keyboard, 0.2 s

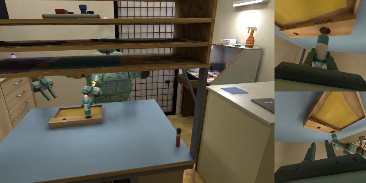R -515 384 950, 64 65 -41, 54 0 84, 31. L -304 426 914, -26 64 -72, 94 1 -34, 35. Base. Camera 544, 0 35 94, 100 1 0

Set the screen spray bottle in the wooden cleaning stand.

L> d1 f13 w1 x10
